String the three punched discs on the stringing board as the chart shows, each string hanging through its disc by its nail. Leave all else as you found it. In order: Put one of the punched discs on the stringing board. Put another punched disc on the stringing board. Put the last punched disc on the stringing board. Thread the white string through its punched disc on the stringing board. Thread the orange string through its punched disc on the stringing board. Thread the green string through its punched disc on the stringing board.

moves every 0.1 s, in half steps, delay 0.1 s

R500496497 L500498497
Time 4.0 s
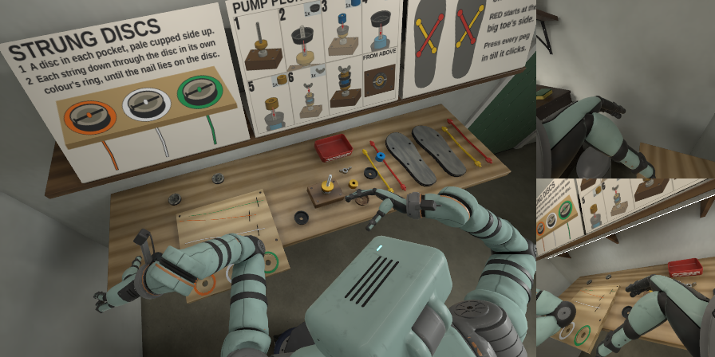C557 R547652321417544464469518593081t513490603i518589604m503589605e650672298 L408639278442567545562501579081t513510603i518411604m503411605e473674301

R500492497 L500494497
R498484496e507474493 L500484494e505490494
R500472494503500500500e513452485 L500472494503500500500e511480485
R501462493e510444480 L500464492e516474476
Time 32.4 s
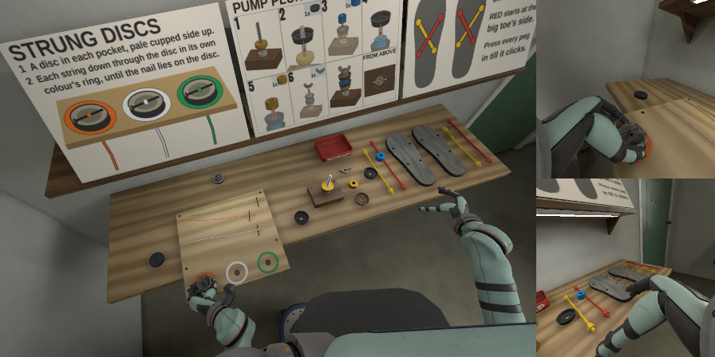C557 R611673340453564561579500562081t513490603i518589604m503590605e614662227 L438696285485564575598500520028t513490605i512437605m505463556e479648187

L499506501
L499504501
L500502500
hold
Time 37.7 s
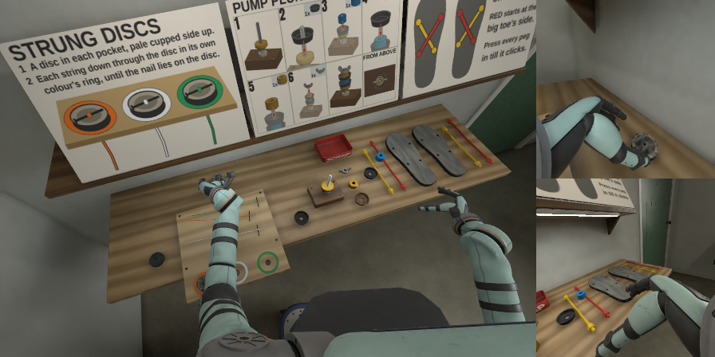C557 R611673340453564560579500562081t513490603i518589604m503590605e614662227 L435694374504564577600501494042t513498605i513423605m505463562e461654267

L504524521
L503514511499500499500
L501506504
L500502500
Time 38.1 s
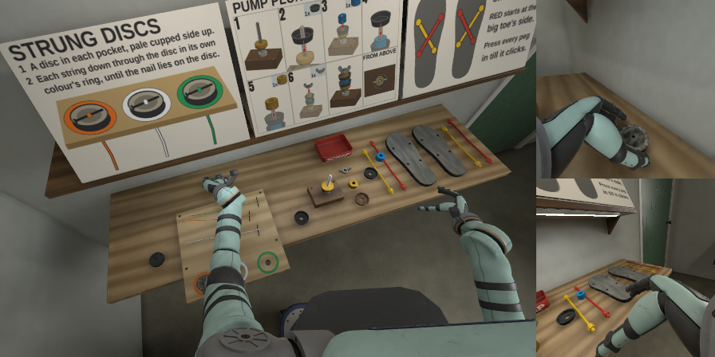C557 R611673341453564560579500562081t513490603i518589604m503590605e614662227 L436701380505564576600500494042t513498605i513423605m505463562e463651275

L501500499
L501498499
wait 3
Lt500498500i500502500
L499494499t500496500i500504500
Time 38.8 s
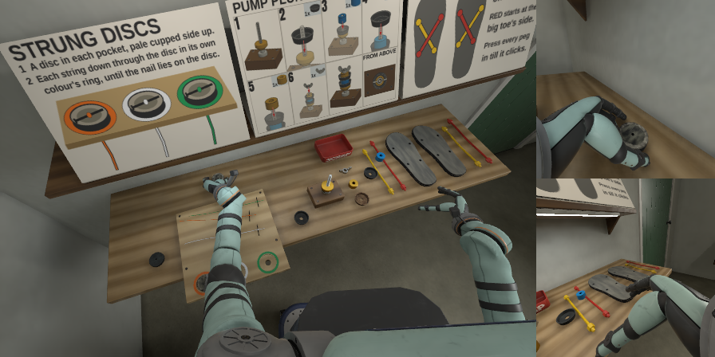C557 R611673341453564560579500562081t513490603i518589604m503590605e614662227 L436702380505565576600500494042t513498605i513424605m505463562e464651276

Li500505500
L501496499t500497500i500505500
Lt500497500i500505500
Lt500497500i500505500
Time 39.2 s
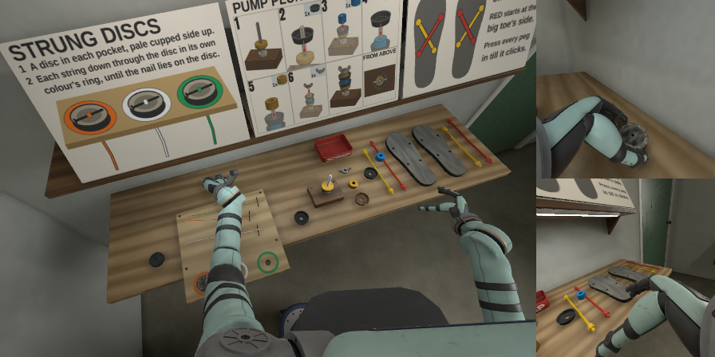C557 R611673341453564560579500562081t513490603i518589604m503590605e614662227 L436701380505565576600500494035t513494605i513429605m505463562e464651276

Lt500497500i500505500
Lt500497500i500505500
Lt500496500i500505500
Lt500501500i500501500
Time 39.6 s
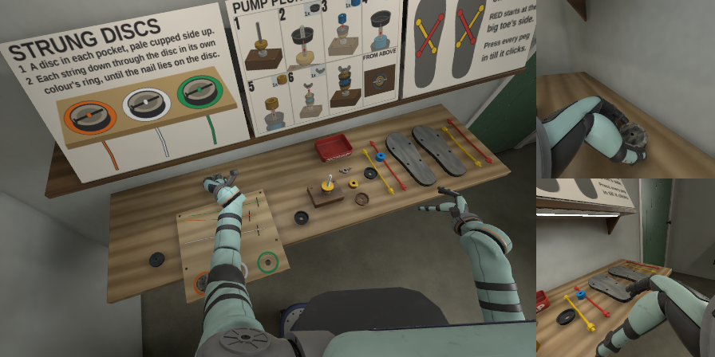C557 R611673341453564560579500562081t513490603i518589604m503590605e614662227 L436701380505565576600500494030t513491605i513435605m505463562e464651276

Lt500497500i500504500m500500499
L500494497t500492500i500508499m500500497
Lt500488499i501511498
Lm500500497
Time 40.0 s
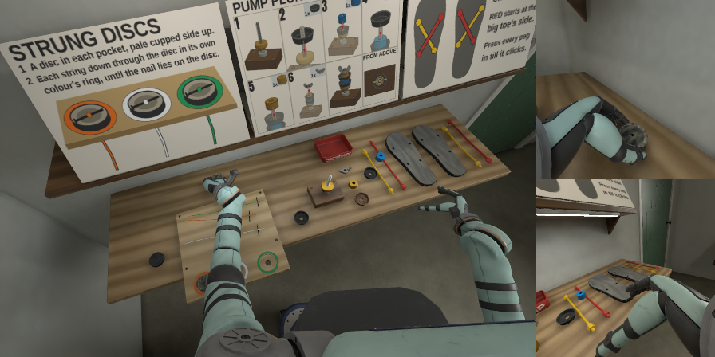C557 R611673341453564560579500562081t513490603i518589604m503590605e614662227 L436701380505565576600500494028t513491605i512436605m505463561e464651276

Lt501487498i502511498m500500497
hold
Lm500500497
hold
